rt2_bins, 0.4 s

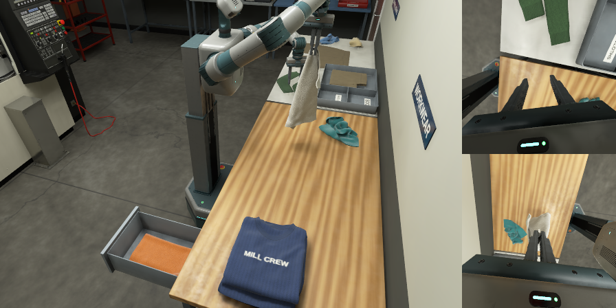R 526 -75 1393, 0 0 -100, -100 -1 0, 6. L 397 382 1007, 0 0 -100, 94 35 0, 59. Base. Camera 640 -1539 1941, -27 73 -63, 94 33 -2

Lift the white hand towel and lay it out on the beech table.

0 128 124 129 128 128 128 246 128 128 128 128 128 128 138 128 128 128
